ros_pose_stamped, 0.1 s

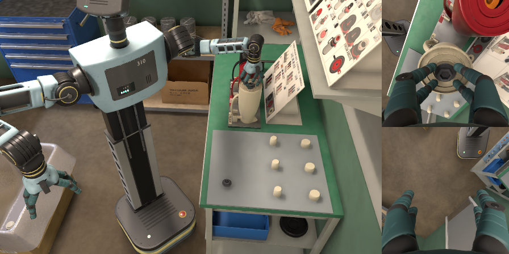R 380 -418 492, 0 0 -100, 0 100 0, 112, tips 19 -66 131, 19 66 131, -19 66 131, -19 -66 131. L 153 581 265, 0 0 -100, 20 98 0, 30, tips 18 23 131, 19 -23 131, -19 -23 131, -19 23 131. Base. Camera 1029 -362 1284, -58 38 -72, 58 81 -4
right_pose: {position: {x: 0.3802, y: -0.4178, z: 0.4916}, orientation: {x: 0.000, y: -1.000, z: -0.001, w: 0.001}}
right_gripper: {position: 0.1117}
right_thumb: {thumb_x: 0.0186, thumb_y: -0.0659, thumb_z: 0.1312}
right_index: {index_x: 0.0186, index_y: 0.0657, index_z: 0.1312}
right_middle: {middle_x: -0.0186, middle_y: 0.0657, middle_z: 0.1312}
right_ring: {ring_x: -0.0186, ring_y: -0.0657, ring_z: 0.1312}
left_pose: {position: {x: 0.1528, y: 0.5812, z: 0.2648}, orientation: {x: 0.103, y: 0.995, z: 0.000, w: 0.001}}
left_gripper: {position: 0.0296}
left_thumb: {thumb_x: 0.0185, thumb_y: 0.0227, thumb_z: 0.1312}
left_index: {index_x: 0.0186, index_y: -0.0231, index_z: 0.1310}
left_middle: {middle_x: -0.0186, middle_y: -0.0227, middle_z: 0.1311}
left_ring: {ring_x: -0.0186, ring_y: 0.0229, ring_z: 0.1311}
base: {forward: 0.0000, left: 0.0000, turn_left: 0.000}

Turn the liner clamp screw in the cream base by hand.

right_pose: {position: {x: 0.3801, y: -0.4176, z: 0.4917}, orientation: {x: 0.000, y: -1.000, z: -0.001, w: 0.001}}
left_pose: {position: {x: 0.1526, y: 0.5812, z: 0.2656}, orientation: {x: -0.214, y: 0.977, z: 0.000, w: 0.001}}
left_gripper: {position: 0.0291}
left_thumb: {thumb_x: 0.0185, thumb_y: 0.0232, thumb_z: 0.1310}
left_index: {index_x: 0.0186, index_y: -0.0228, index_z: 0.1309}
left_middle: {middle_x: -0.0186, middle_y: -0.0233, middle_z: 0.1312}
left_ring: {ring_x: -0.0186, ring_y: 0.0230, ring_z: 0.1315}
